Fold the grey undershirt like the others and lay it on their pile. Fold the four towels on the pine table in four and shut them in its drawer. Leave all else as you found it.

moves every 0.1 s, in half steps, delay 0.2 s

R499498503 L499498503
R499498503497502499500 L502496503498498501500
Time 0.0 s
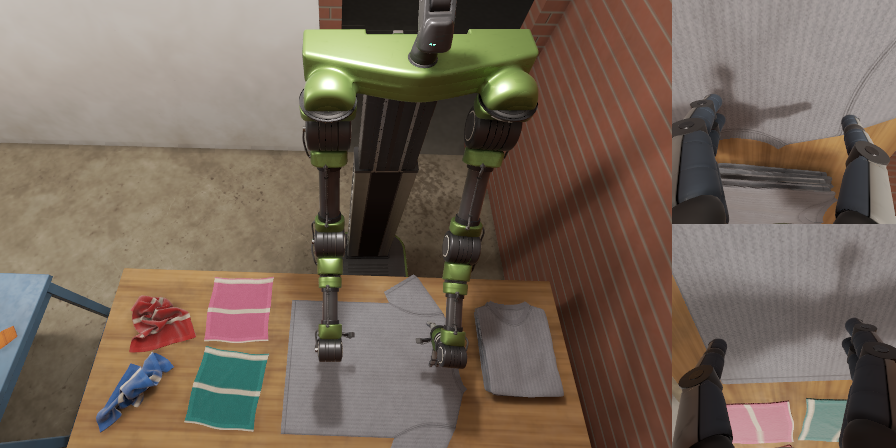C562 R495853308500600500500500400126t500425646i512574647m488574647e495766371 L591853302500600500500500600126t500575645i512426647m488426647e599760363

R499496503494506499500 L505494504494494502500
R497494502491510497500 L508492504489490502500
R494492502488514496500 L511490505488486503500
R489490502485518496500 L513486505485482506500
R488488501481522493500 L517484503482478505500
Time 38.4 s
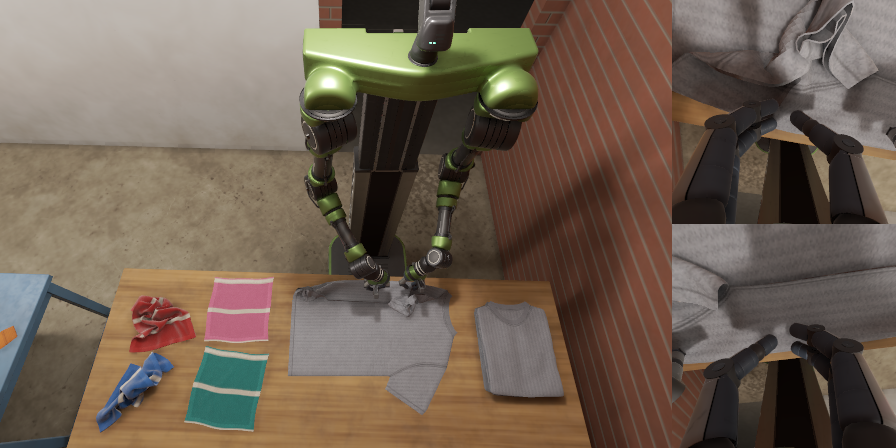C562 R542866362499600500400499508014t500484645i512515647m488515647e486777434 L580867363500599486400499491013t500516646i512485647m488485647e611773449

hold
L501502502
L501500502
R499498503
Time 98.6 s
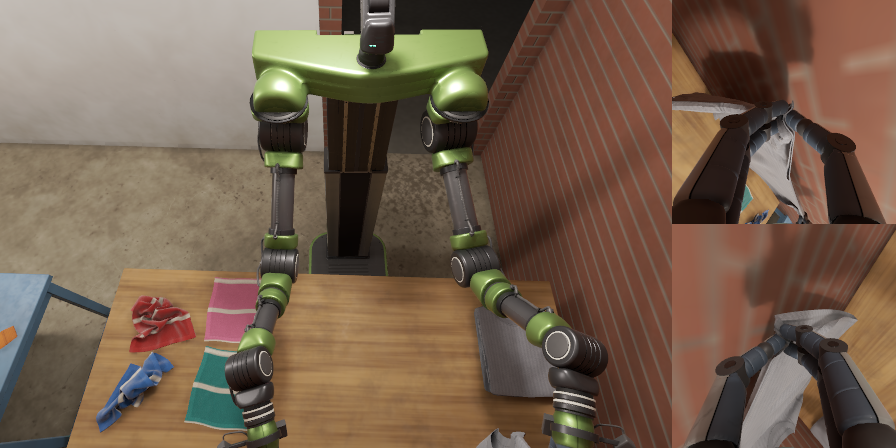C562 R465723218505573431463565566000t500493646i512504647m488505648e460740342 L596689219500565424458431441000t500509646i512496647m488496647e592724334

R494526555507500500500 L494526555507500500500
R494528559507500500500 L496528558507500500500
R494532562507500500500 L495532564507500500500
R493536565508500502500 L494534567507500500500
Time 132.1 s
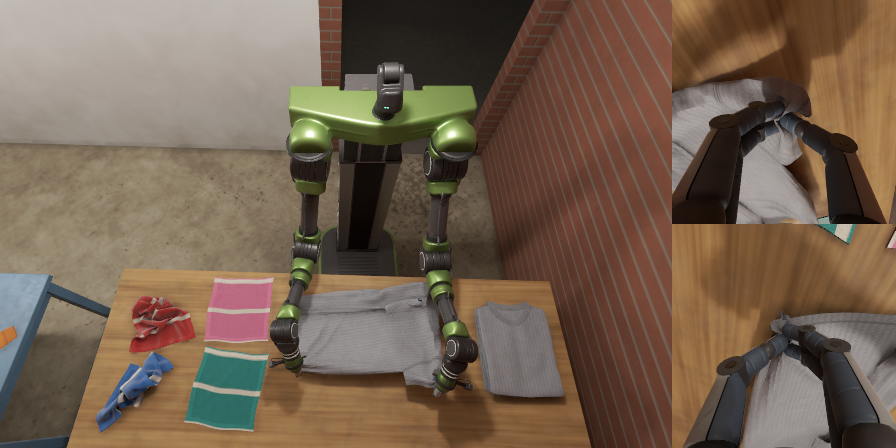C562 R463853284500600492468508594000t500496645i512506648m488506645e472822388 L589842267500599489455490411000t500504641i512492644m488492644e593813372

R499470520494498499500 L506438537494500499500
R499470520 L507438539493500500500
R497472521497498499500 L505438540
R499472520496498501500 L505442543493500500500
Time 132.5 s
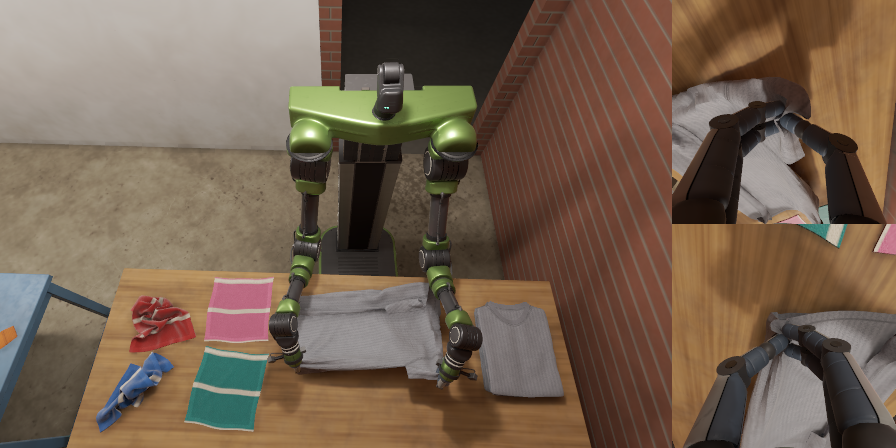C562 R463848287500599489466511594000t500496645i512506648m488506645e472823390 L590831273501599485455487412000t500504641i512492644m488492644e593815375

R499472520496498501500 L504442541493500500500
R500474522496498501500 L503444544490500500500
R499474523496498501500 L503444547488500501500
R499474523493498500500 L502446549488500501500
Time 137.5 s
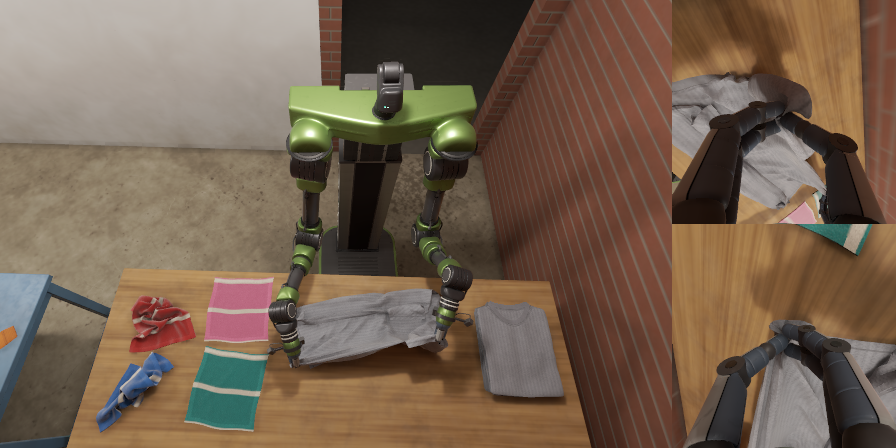C562 R461852287500594466462532587000t500496645i512506648m488506645e474828403 L589818302500591458455463419000t500504641i512492644m488492644e592829406

R505522472494500499500 L498526472
R504518478 L500520478
R504510488 L499512488
hold
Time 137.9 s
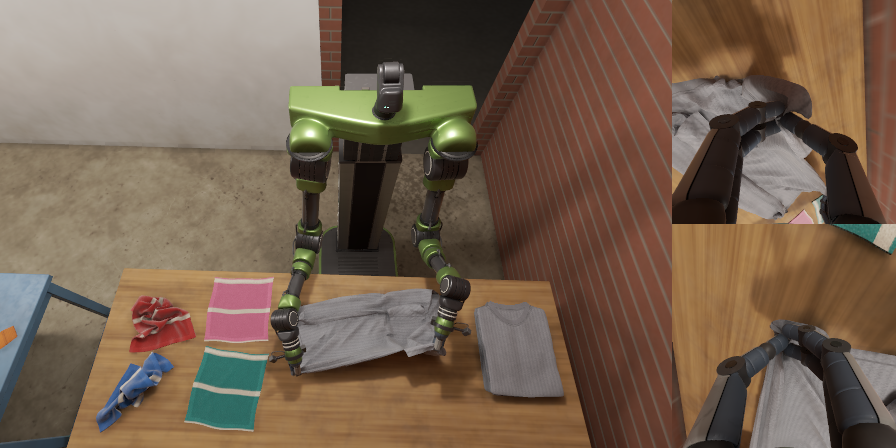C562 R462858281500593463462534586000t500496645i512506648m488506645e474827400 L589825296500591458455463419000t500504641i512492644m488492644e592829405

hold
hold
hold
hold
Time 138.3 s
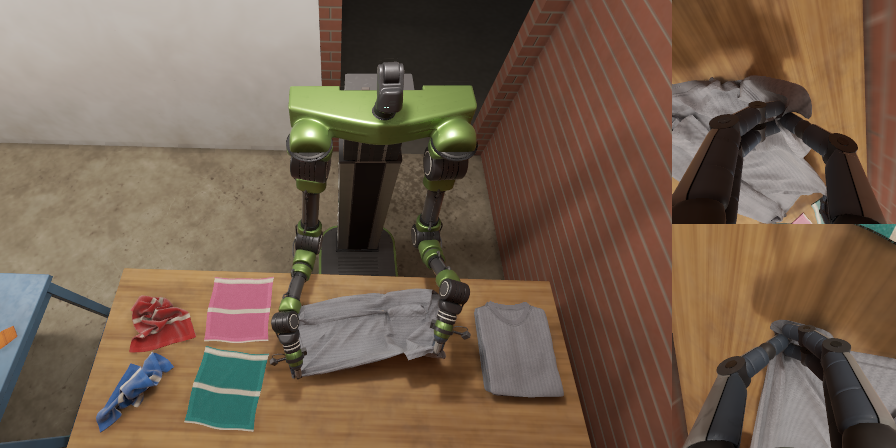C562 R463859279500593462462535586000t500496645i512506648m488506645e474827399 L588827294500591458455463419000t500504641i512492644m488492644e592829405

hold
L501498502500502500500
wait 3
R500500500 L502504496
R501500497503502501500 L502510489
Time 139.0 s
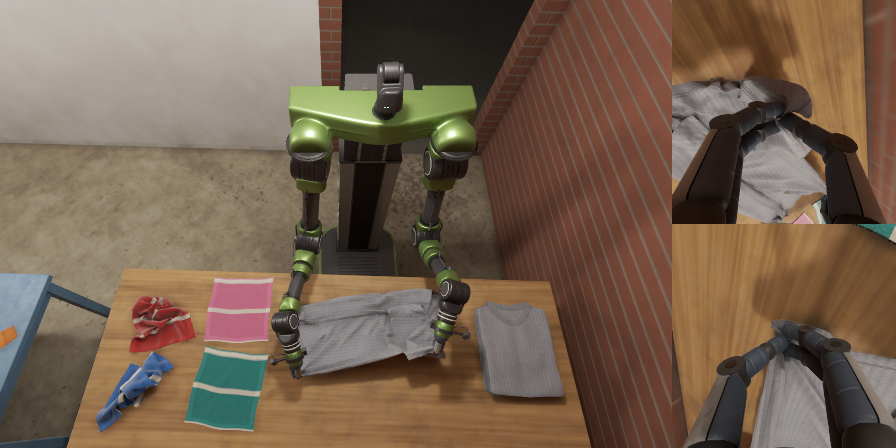C562 R463859279500593462462535586000t500496645i512506648m488506645e474827399 L589826294500591458454463419000t500504641i512492644m488492644e592829405

R502502492 L505518479503500501500
R504504488506502501500 L505524472
R504508485507502500500 L507530464504500499500
R504508485509502499500 L506536459504500499500
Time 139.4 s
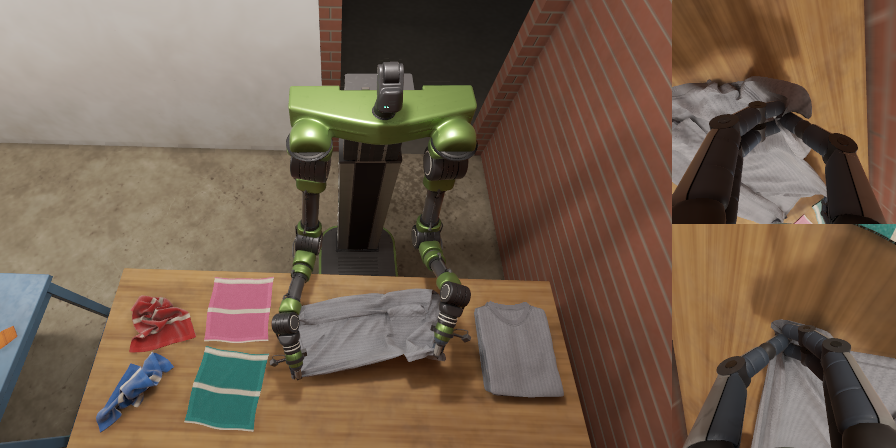C562 R463859278500593463463534586000t500496645i512506648m488506645e473827398 L589829292500591459455463419000t500504641i512492644m488492644e592829404

R503508483509502499500 L509540456507500500500
R505508482509502499500 L507540454
R505508482509502499500 L507542454506500501500
R505508482510502500500 L507542454504500499500
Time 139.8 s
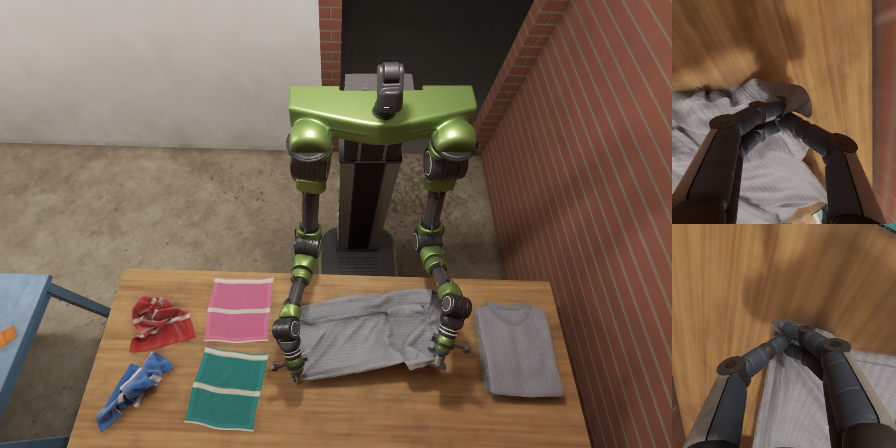C562 R463861275500595468464529588000t500496645i512506648m488506645e473825394 L590835285500593462455466418000t500504641i512492644m488492644e593827399

R503508483510502500500 L507542454507500500500
R503508483509502499500 L505542453
R503510483509502499500 L505542453506500501500
R503510483509502499500 L506542455506500501500
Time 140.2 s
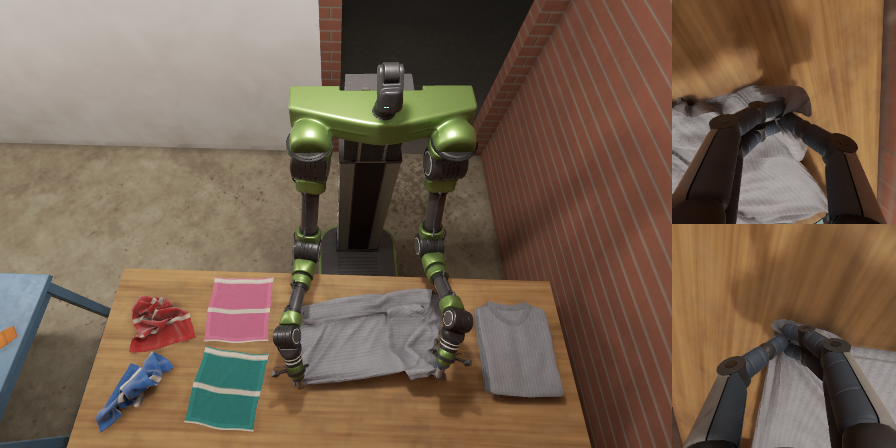C562 R464863272499597474465524590000t500496645i512506648m488506645e473823388 L591843276500594466455469416000t500504641i512492644m488492644e593825393

R504510485510500500500 L506542455507500500500
R504510485510500500500 L506544455
R504510485508500502500 L504544456506500498500
R503510486507500500500 L503542454504500499500
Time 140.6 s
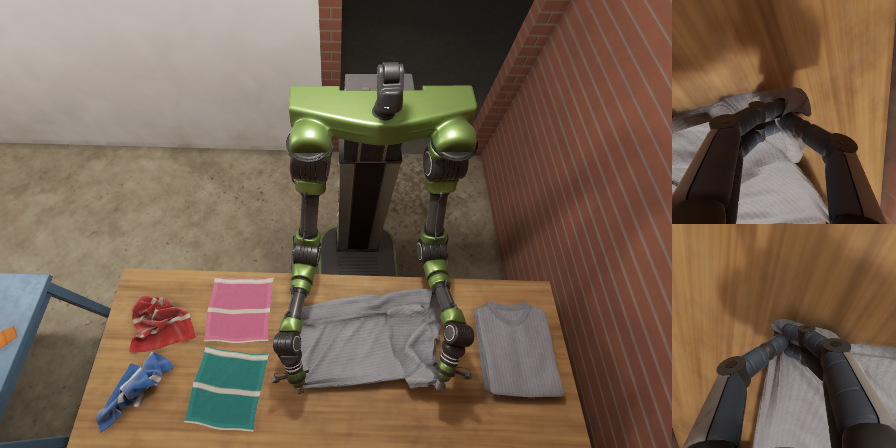C562 R465865269500598479466519592000t500496645i512506648m488506645e472820383 L592850268500595470455473415000t500504641i512492644m488492644e594821386

R503510486509500499500 L503542454507500500500
R503510486509500499500 L503544454507500500500
R503510486510500500500 L504544456507500500500
R503510486508500502500 L502544457506500501500
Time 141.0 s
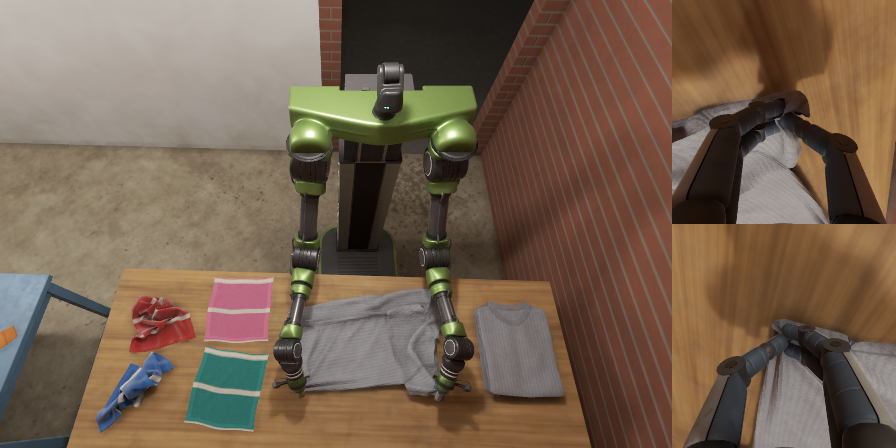C562 R465868266500599485466514593000t500496645i512506648m488506645e472817378 L593858260500596473454476414000t500504641i512492644m488492644e594817378

R504508488507500500500 L501538463506500501500
R503508491507500500500 L502532467504500499500
R502506492 L502526474
R499504496504500499500 L502520482502500499500
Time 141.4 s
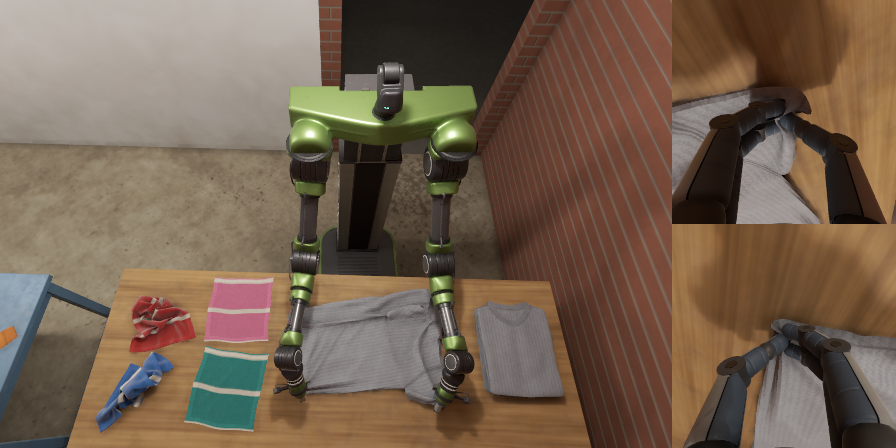C562 R466870264500599490466509593000t500496645i512506648m488506645e472813372 L593866253500597478455480413000t500504641i512492644m488492644e595809368

L500512490
R500498500
hold
hold
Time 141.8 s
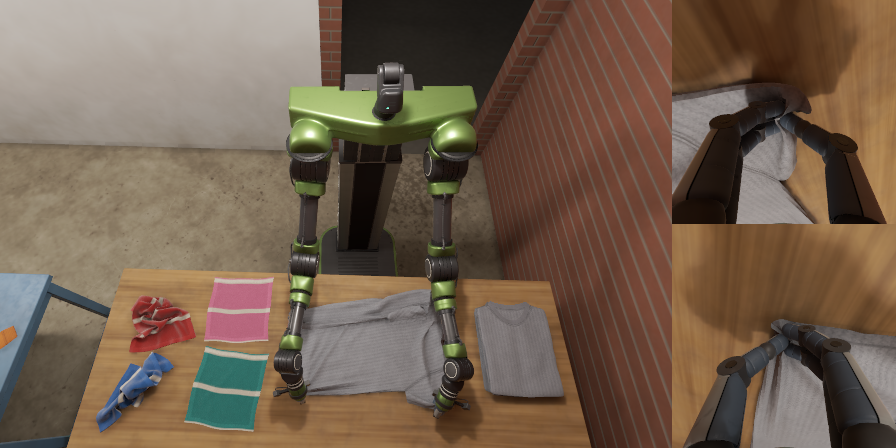C562 R466871263500600492466507594000t500496645i512506648m488506645e472810369 L593870249500598479454481413000t500504641i512492644m488492644e595804362

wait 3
Lt500484492
Lt500492496i500508496m500507496
Lt500508502i500494501m500494501
Lt500520504i500485502m500485502
Lt500522504i500483502m500483502
Lt500517503m500487502
Lt500507501i500494501m500494501
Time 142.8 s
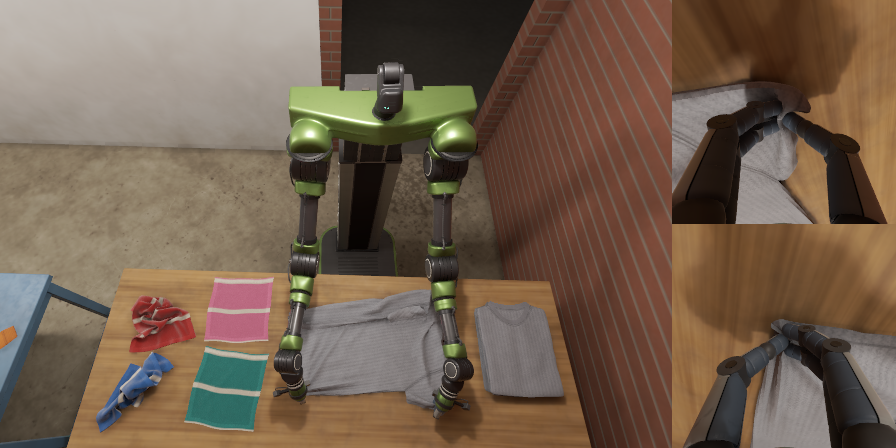C562 R466871262500600492466507594000t500496645i512506648m488506645e472810369 L593870249500598479454481413006t500511642i512488645m488487645e595804362

hold
Lt500499500
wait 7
L499494503
L501484502500502500500
L503470498497504499500
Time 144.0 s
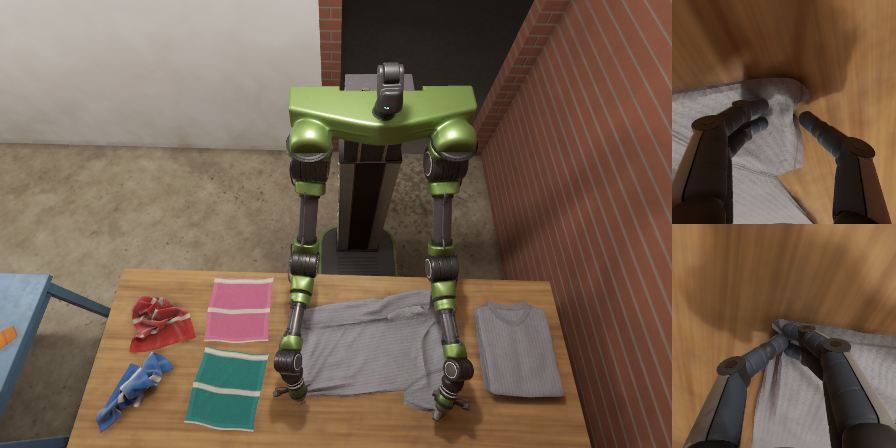C562 R466871263500600492466507594000t500496645i512506648m488506645e472810369 L593870249500598479454481413033t500525645i512475647m488475647e595804362

L505454497494506499500
L509442499494508499500
L513436508495516496500
L520434518497522495500
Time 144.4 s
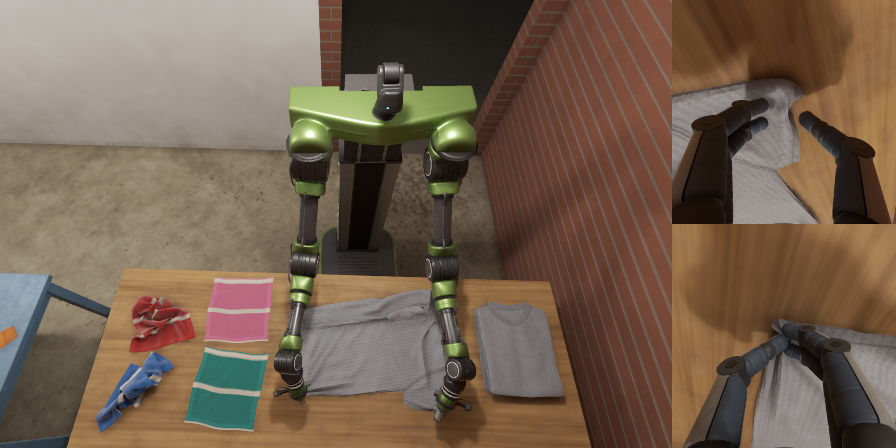C562 R466871262500600492466507594000t500496645i512506648m488506645e472810369 L594865248500597477452480414033t500525645i512475647m488475647e596804362

L525436534497528492500
L531436549497530492500
L532442565497532492500
L534446576497532492500
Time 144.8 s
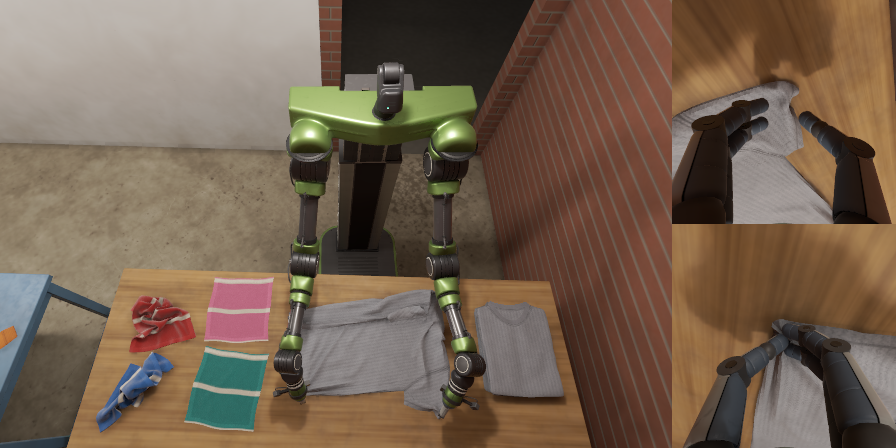C562 R466871263500600492466507594000t500496645i512506648m488506645e472810369 L597854252500597475441480422033t500525645i512475647m488475647e597806365

L533454584499532491500
L531464585499532491500
L527476583500532493500
L524486578500532493500
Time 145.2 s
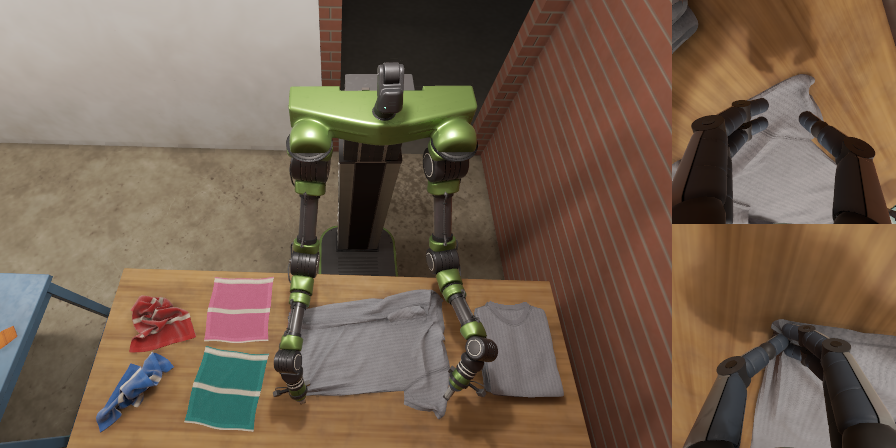C562 R466871263500600492466507594000t500496645i512506648m488506645e472810369 L603845264500596473427482435033t500525645i512475647m488475647e600813373

L520494576502532492500
L518498573503532491500
L515502572504532492500
L515504572504530492500
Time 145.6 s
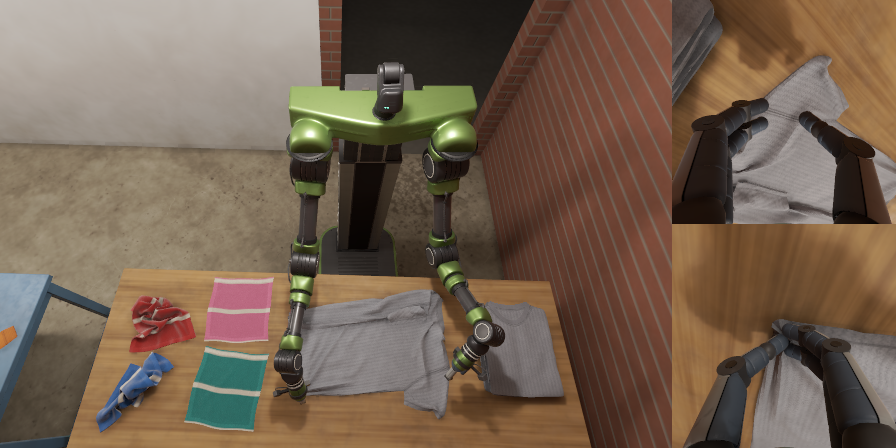C562 R466871263500600492466507594000t500496645i512506648m488506645e472810369 L607843277500596472415485450033t500525645i512475647m488475647e602818381

L515508572504530492500
L513512573504530492500
L512516567504530492500
L507518560503526493500
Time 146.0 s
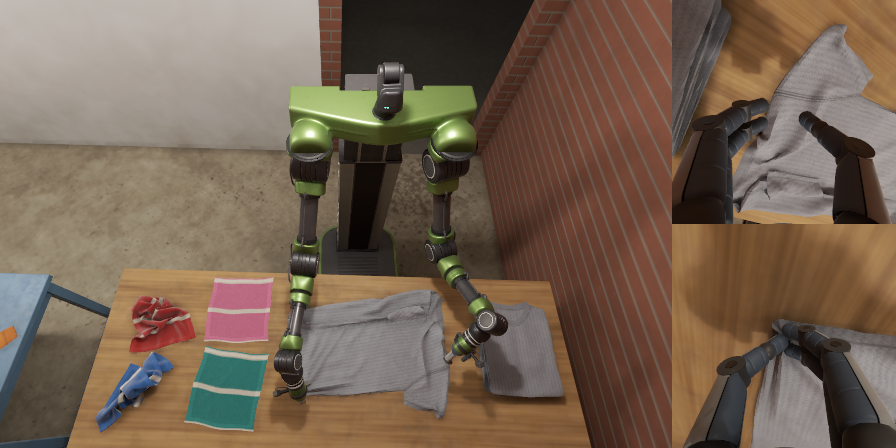C562 R466871263500600492466507594000t500496645i512506648m488506645e472810369 L609844289500596474406491466033t500525645i512475647m488475647e603821387

L504516548502520496500
L501514538502516496500
L501508523
hold
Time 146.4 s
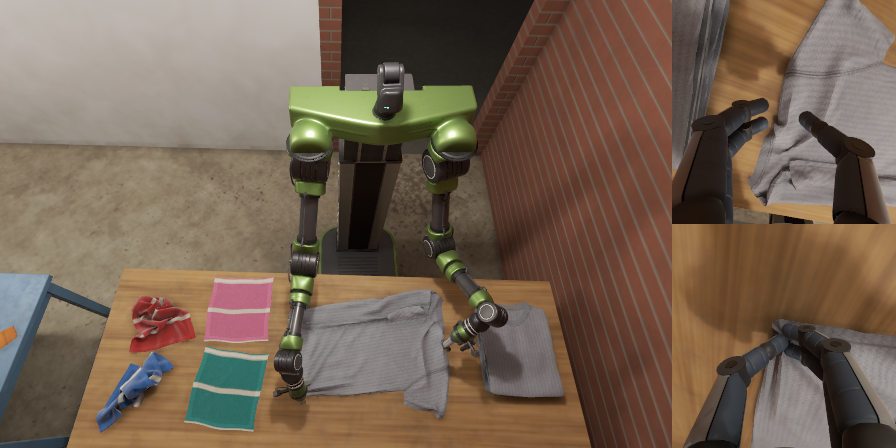C562 R466871263500600492466507594000t500496645i512506648m488506645e472810369 L611847299499597475402494480033t500525645i512475647m488475647e603824393

L501500504
hold
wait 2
L495498489500494500500
L490500475499486503500
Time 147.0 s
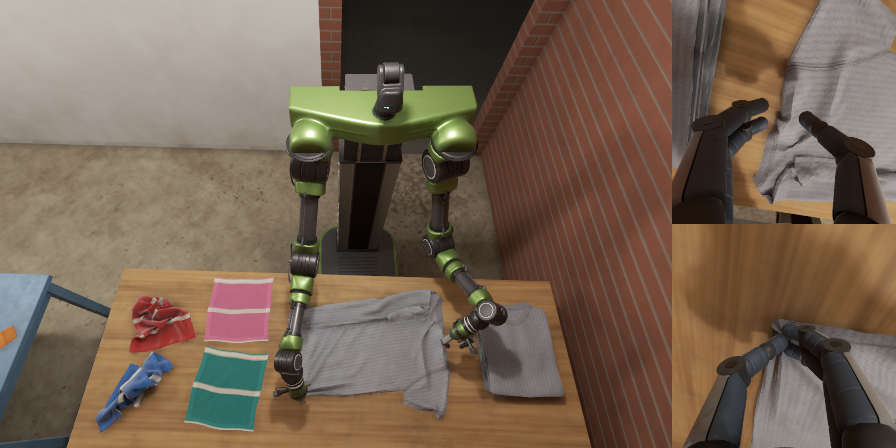C562 R466871262500600492466507594000t500496645i512506648m488506645e472810369 L611848301500597476402495483033t500525645i512475647m488475647e602825394

L484500455499478506500
L481504443500470507500
L476506432500464510500
L472508427500460510500
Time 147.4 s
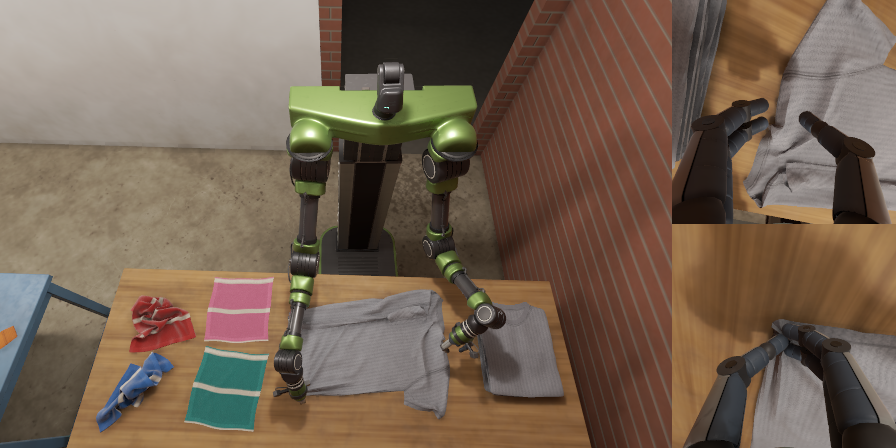C562 R466871263500600492466507594000t500496645i512506648m488506645e472810369 L609848296500597476403494475033t500525645i512475647m488475647e602824393

L471510425500460510500
L470510424498460508500
L468514425498458508500
L467514426498458508500
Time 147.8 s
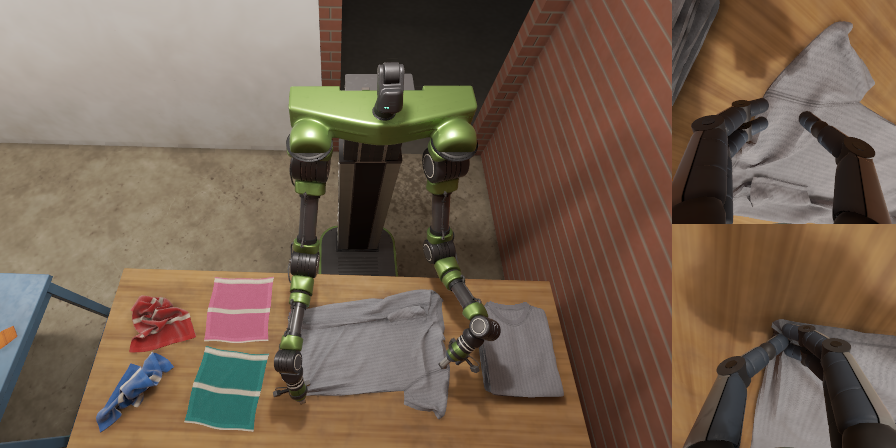C562 R466871262500600492466507594000t500496645i512506648m488506645e472810369 L605850283500597477412489453033t500525645i512475647m488475647e601821387

L467518426500458510500
L467520426500458510500
L467526426500458510500
L465530427501460509500
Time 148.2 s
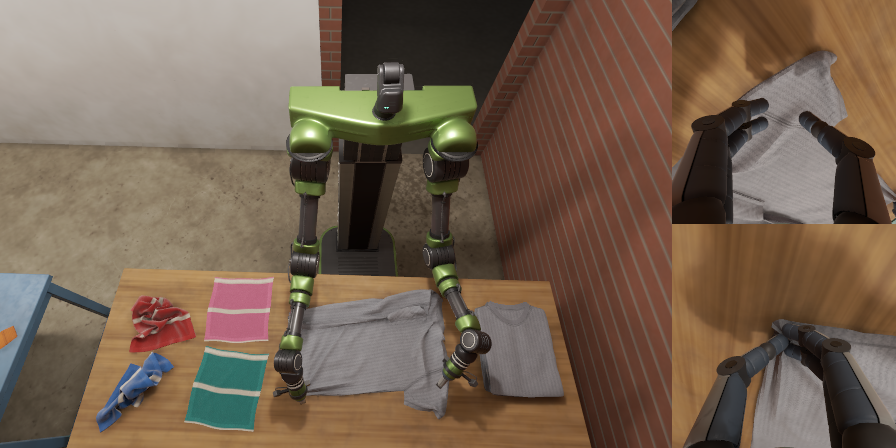C562 R466871263500600492466507594000t500496645i512506648m488506645e472810369 L599853270500597477427485433033t500525645i512475647m488475647e599818380

L464536433501460509500
L466538436500462507500
L470534448502468506500
L478526460501476504500
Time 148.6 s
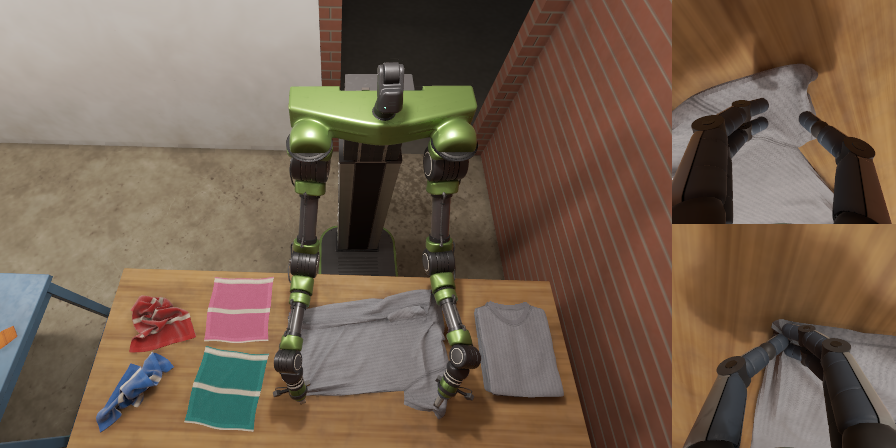C562 R466871262500600492466507594000t500496645i512506648m488506645e472810369 L593858257500598479446482418033t500525645i512475647m488475647e596812371

L487514477499486503500
hold
hold
hold
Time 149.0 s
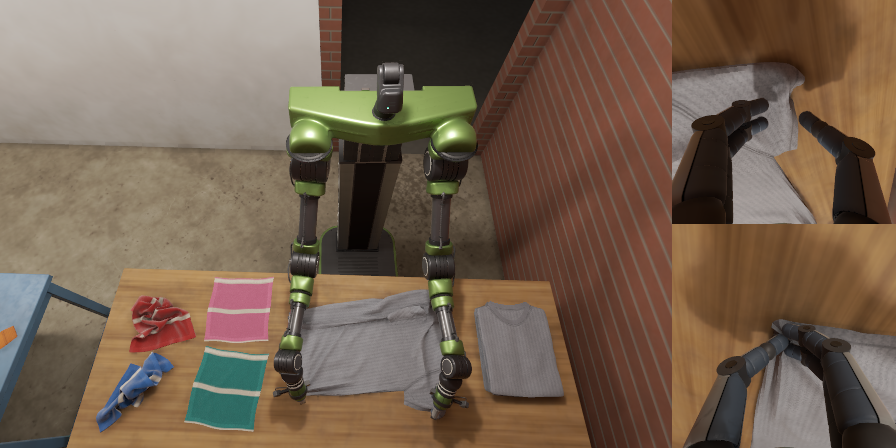C562 R466871262500600492466507594000t500496645i512506648m488506645e472810369 L590863251500598480458482411033t500525645i512475647m488475647e593806365

hold
L499500503
hold
hold
L499502503
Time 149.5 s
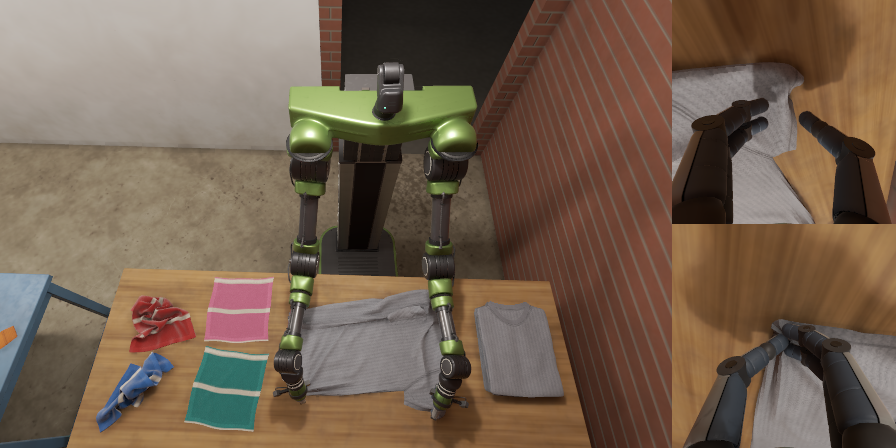C562 R466871263500600492466507594000t500496645i512506648m488506645e472810369 L590863251500598479458481411033t500525645i512475647m488475647e593806365

L497512502506498501500
L494526502510496500500
L492532498514494500500
L490536500514494500500
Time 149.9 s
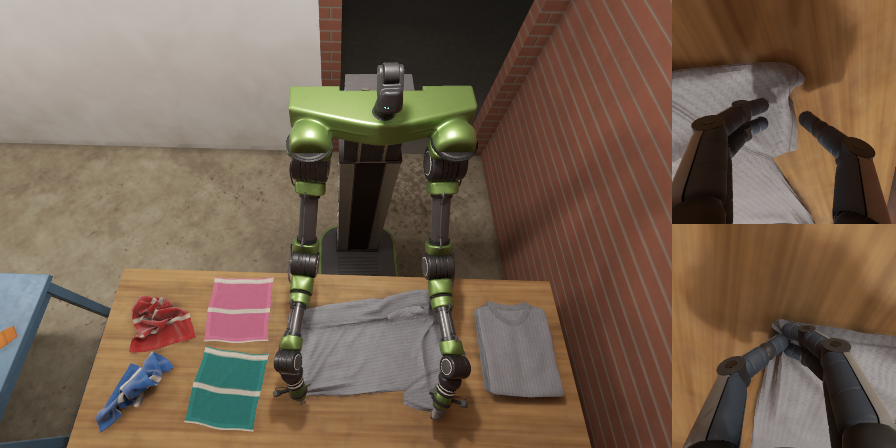C562 R466871263500600492466507594000t500496645i512506648m488506645e472810369 L590864251500598480458482411033t500525645i512475647m488475647e593806364

L491534501514494500500
L492536503513494501500
L494534502513494501500
L493530500511494502500
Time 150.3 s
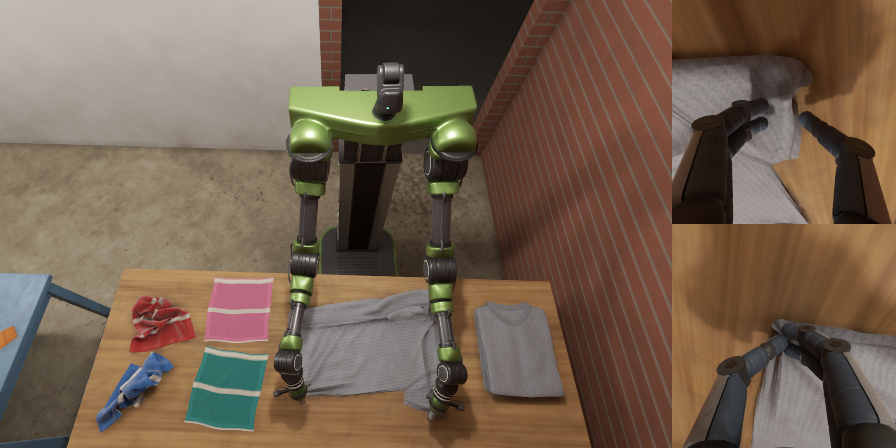C562 R466871262500600492466507594000t500496645i512506647m488506645e472810369 L588870250501599489461490408033t500525645i512475647m488475647e592800358

L494520506508496502500
L495518511
Lm500500501
hold
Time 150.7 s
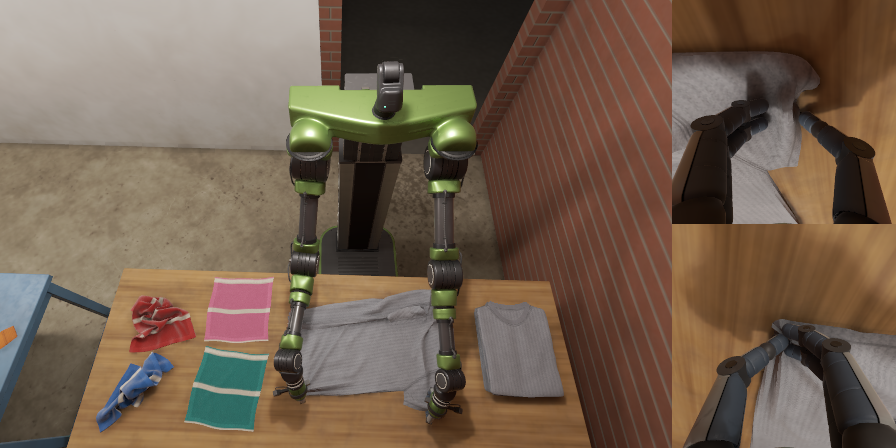C562 R466870263500600492466507594000t500496645i512506647m488506645e472810369 L587874249500600495464496407033t500525645i512475646m488475646e592785348

hold
Lt500499500i500500501
L498512511t500496500i500503501m500503501
L498508511
L499506513t500496500i500503501m500503501
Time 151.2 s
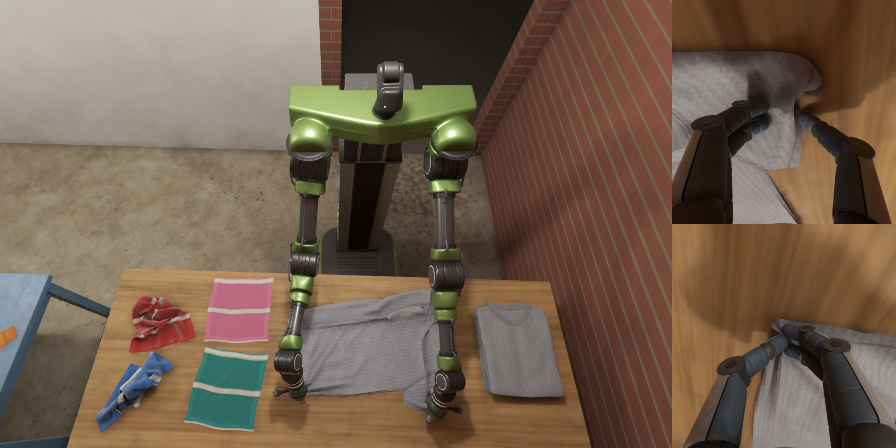C562 R466871263500600492466507594000t500496645i512506647m488506645e472810369 L587874250501600496465497407032t500525645i512476646m488476646e592784347

L499504513t500496500i500503501m500503501
L500504514t500496501i500503501m500503501
Lt500496501i500504501m500503501
L499504513t500495500i500504500m500504500
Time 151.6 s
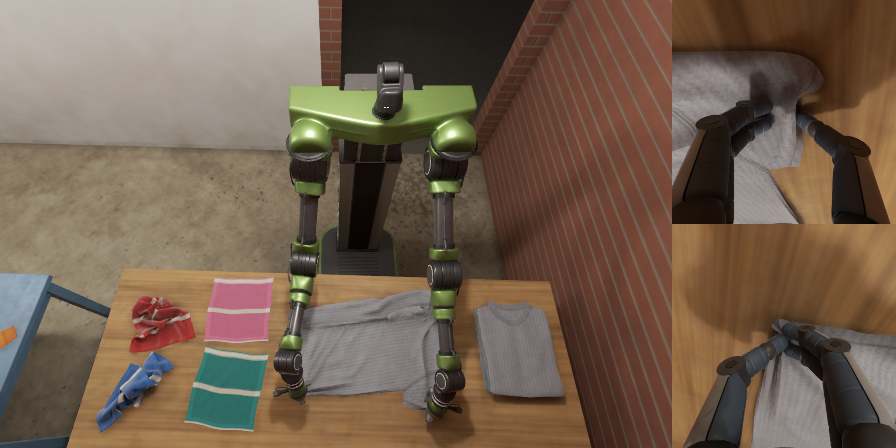C562 R466871263500600492466507594000t500496645i512506647m488506645e472810369 L587874250500600497464497407024t500521645i512480646m488480646e592789350

L501504512t500494500i500504501m500504501
L501504512500500500500t500494500i500504501m500504501
Lt500494500i500504501m500503501
L501506512t500494499i500505500m500504500
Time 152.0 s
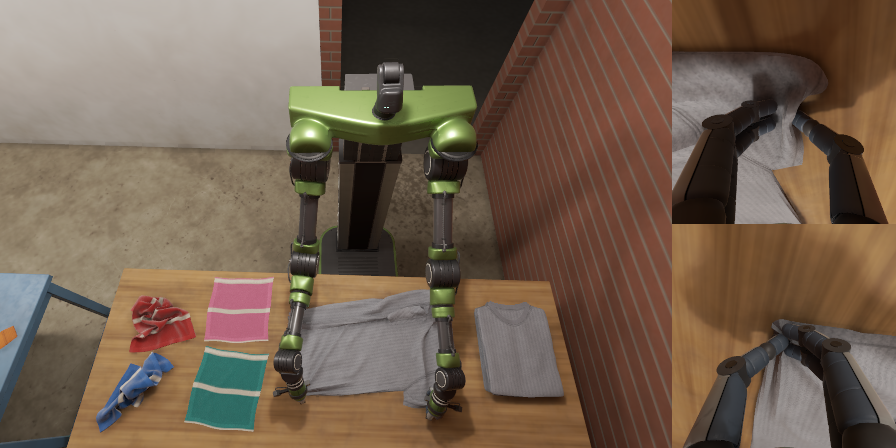C562 R466871263500600492466507594000t500496645i512506647m488506645e472810369 L587874251500600496465497407013t500515646i512485646m488485646e592793353

Lt500494500i500505500m500505500
L501504509t500494500i500505500
Lt500495500i500505500m500504500
Lt500493499i500505500m500505500
